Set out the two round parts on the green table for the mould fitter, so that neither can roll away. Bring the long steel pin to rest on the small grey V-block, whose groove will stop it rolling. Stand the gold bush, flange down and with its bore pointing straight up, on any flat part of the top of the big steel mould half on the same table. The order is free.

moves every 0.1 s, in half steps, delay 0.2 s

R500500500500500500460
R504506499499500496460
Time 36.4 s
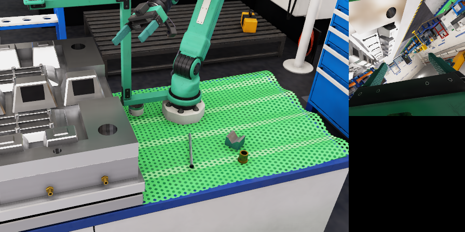C535 R472626519450535420569459440110

R513516500498502487460
R527534501497504472460
R540552501496506456460
R552570501496510444460
R561582502498514434477
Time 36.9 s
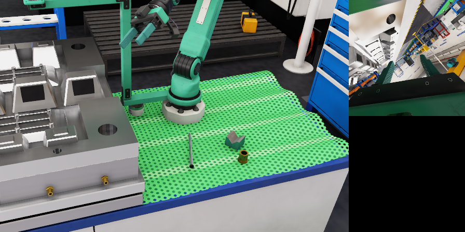C535 R476631519454540421561449439047

R566590504500518428500
R568596505502522427500
R568598505504524427500
R568600505507528431500
R568602505511530432500
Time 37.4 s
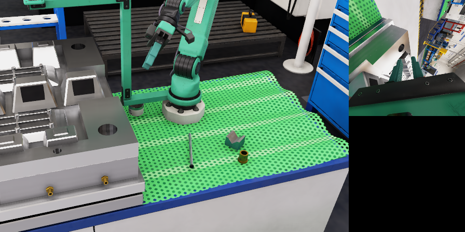C535 R489650520470560426519427434024

R566604506515534433500
R566606506518538436500
R563606507521542440500
R563606507524546443500
R563608509527548446500
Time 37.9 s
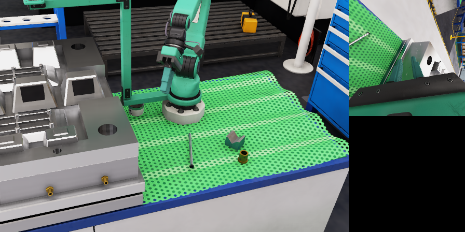C535 R503673521486578439466438429024

R563608509528552450500
R561610508530554455500
R559610508531558460500
R556612509533560465500
R554612510533562471500
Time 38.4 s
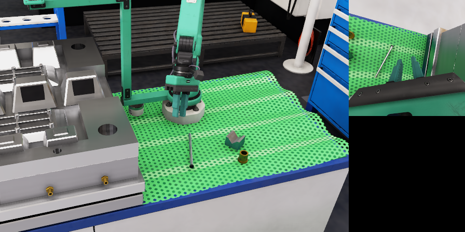C535 R515697523497592461423473442024

R550610509536562476500
R544604507534562482500
R538596507530560487500
R528580505523550493500
R518558504518538496500
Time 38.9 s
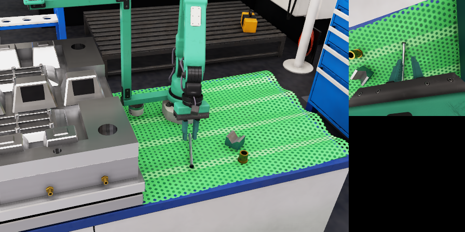C535 R525720525501599486402498481024

R508536503511524499500
R504516501504512499500
hold
hold
R500500500
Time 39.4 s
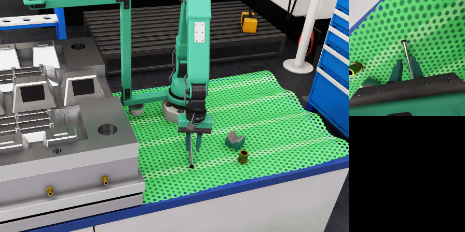C535 R527729525501600494400501500024

hold
R500508500
R501520498
R501532498
R501542496
R501544498
R501538498
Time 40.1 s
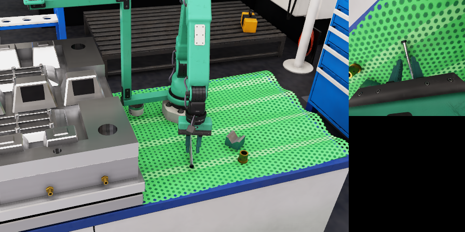C535 R527732525501600494400501499024

R501524498
R500512500
hold
hold
hold
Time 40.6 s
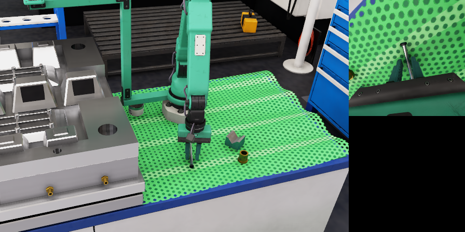C535 R528738525501600494400501499024

R500500500500500500476
hold
hold
hold
R500496500
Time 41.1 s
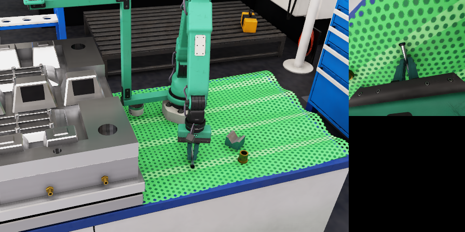C535 R528739525501600494400501499009

R502484501
R506468502
R519450507500502500500
R535436514499510497500
R552436522498528495500
R565446527496544492500
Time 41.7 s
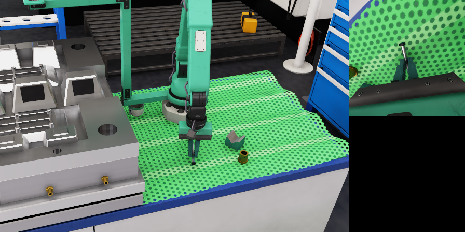C535 R529733526501600494400501500009

R576460532497556490500
R585470536498560489500
R593482538498560487500
R594492539498558487500
R592504540500546487500
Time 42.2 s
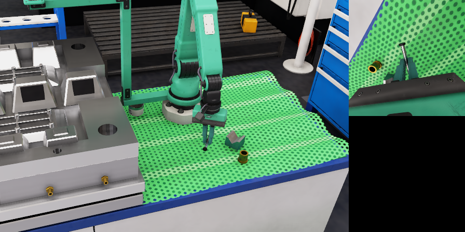C535 R544722532504599490406507535009

R584514538501532490500
R566524529
R544526519501502496500
R524520510
hold
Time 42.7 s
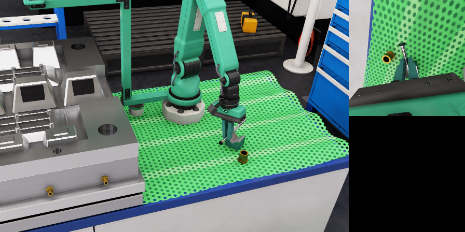C535 R560724539508599488420513558009

hold
hold
hold
R501510503
R502520505
R502530507
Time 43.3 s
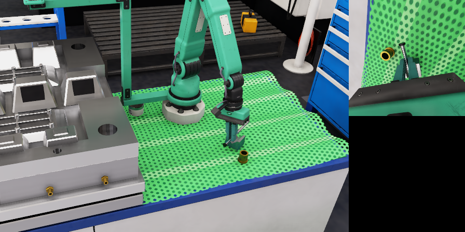C535 R562726539508599488419514557009

R501534504
R501530504
R501522503
R501512503
R500504500500500500517
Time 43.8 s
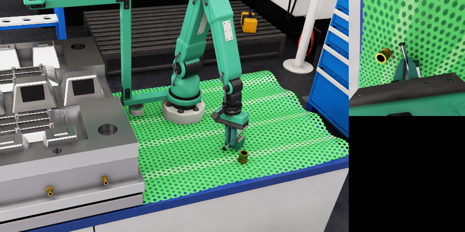C535 R563733540508599489419513557009

R500502500
hold
hold
hold
hold
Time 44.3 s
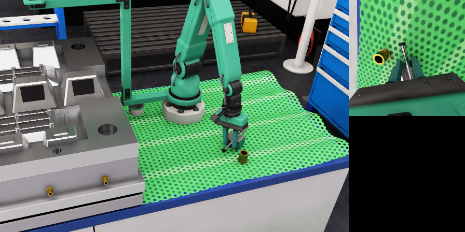C535 R563734540508599489419514557026

R500486500
R500472500498498499500
R503452499496490499500
R503442497494480500532
R505442493489462501500
R508452490487446502500
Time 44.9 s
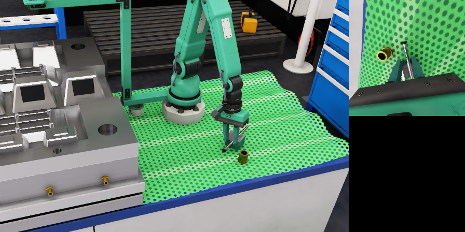C535 R563727540510599487416515553026

R511460487482434504500
R515466482479430505500
R519476477477430505500
R522486472477430507500
R523500470476430509500
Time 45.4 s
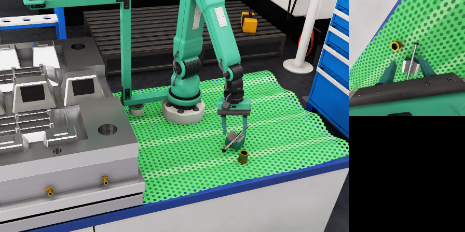C535 R565718537515597480402517507058

R521512471476432509500
R519522475473432510500
R516532478475436510500
R516546478478446509500
R517560476485462507500
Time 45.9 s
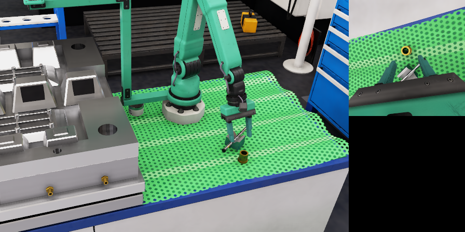C535 R570721531521593471411507455058

R517564476490480503500
R516560478
R512546483
R508534488500500500500
R505520493
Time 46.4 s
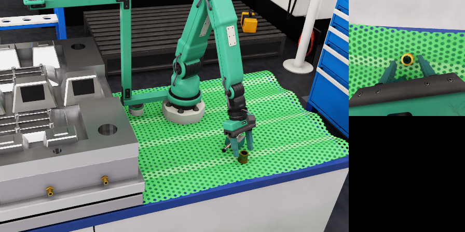C535 R573733526524592468420500440058

hold
hold
hold
R500500500500500500460
R500500500500500500460
R500500500500500500460
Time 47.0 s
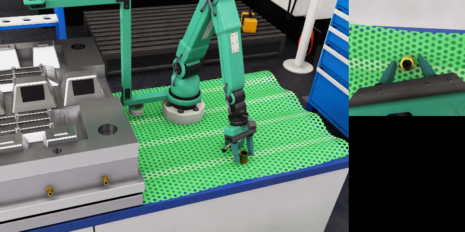C535 R574736526523592468420500440058

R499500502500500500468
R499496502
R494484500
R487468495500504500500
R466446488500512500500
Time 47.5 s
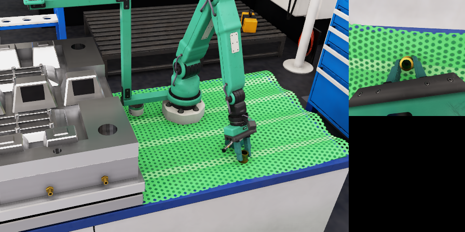C535 R574736526523592469420500440032

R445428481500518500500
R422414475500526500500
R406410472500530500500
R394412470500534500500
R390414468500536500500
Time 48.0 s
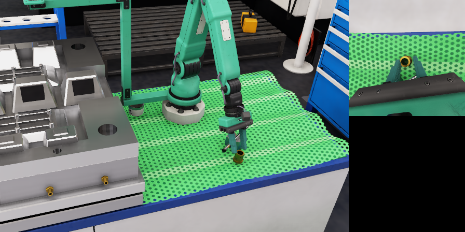C535 R564722523520592466413500450027

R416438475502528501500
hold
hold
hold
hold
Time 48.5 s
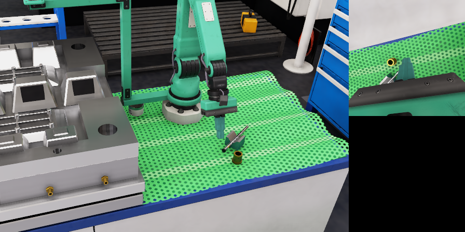C535 R548708518513592463405500468000

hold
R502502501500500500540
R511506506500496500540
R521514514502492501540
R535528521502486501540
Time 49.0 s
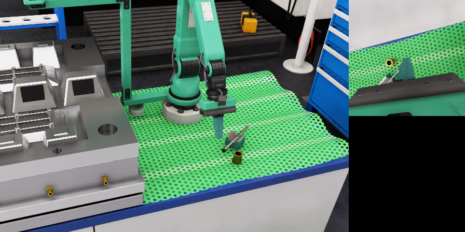C535 R548708518513592463405500468000

R550542526502480501528
R562558530502476501500
R568570530504474501500
R566578523504476501500
R561580515504480501500
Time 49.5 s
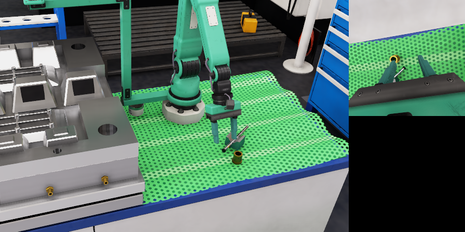C535 R557717523516593466410500456058

R549574506502486501500
R536562500
R522546497
R514532496
R508518496498498499500
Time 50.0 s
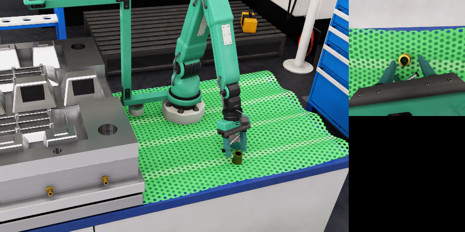C535 R567732524519594470416500446058

hold
hold
hold
R500500500500500500460
R500500500500500500460
R500500500500500500460
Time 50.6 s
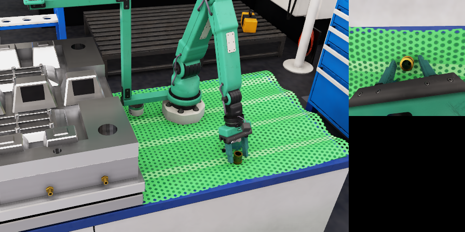C535 R568736524520593470416500445058

R500500500500500500461
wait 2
R500498500
R496486499500502500500
R490468499500504500500
R475442493500510500500
